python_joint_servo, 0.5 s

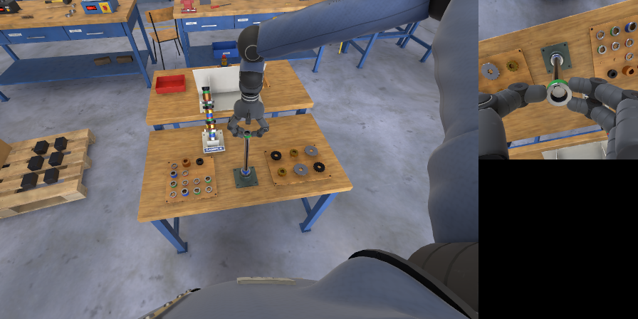R joints 104 35 -116 111 -68 4 93, 709 -160 320, 0 2 -100, 32 95 2, 26, tips 0 -26 158, 15 22 160, -15 23 160. Torso joints 891. Base. Head -11 52. Camera 132 -20 929, 60 -11 -80, -18 -98 0
arm.servo_j([1.819, 0.614, -2.026, 1.941, -1.190, 0.075, 1.621])
arm.gripper.move(0.026)
arm.move_thumb(0.000, -0.026, 0.158)
arm.move_index(0.015, 0.022, 0.160)
arm.move_middle(-0.015, 0.023, 0.160)
torso.move(0.891)
base.move(0.000, 0.000, 0.000)
head.move(-0.185, 0.914)

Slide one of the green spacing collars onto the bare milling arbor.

arm.servo_j([1.774, 0.629, -2.040, 1.981, -1.140, -0.073, 1.639])
arm.gripper.move(0.012)
arm.move_thumb(0.000, -0.023, 0.156)
arm.move_index(0.015, 0.019, 0.159)
arm.move_middle(-0.015, 0.018, 0.158)
